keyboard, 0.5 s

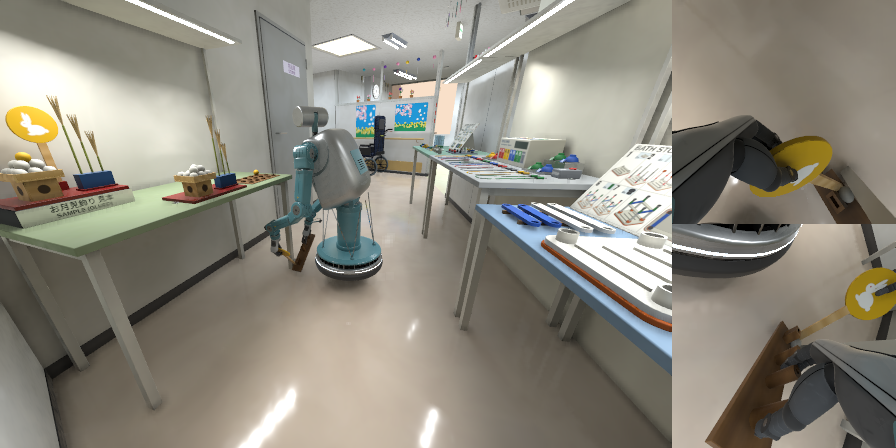R -245 830 1798, -7 86 51, -38 45 -81, 75, tips 15 2 125, 21 93 127, 4 90 127. L -395 780 1493, 25 70 67, 24 -72 66, 4, tips 14 -37 124, 21 -55 125, 3 -57 125. Base. Camera 1036, -1 37 93, 100 1 0

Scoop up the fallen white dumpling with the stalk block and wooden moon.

R> d7 f2 s4 i1 j3 x15 L> d12 r7 w1 i1 e1 j5 x4
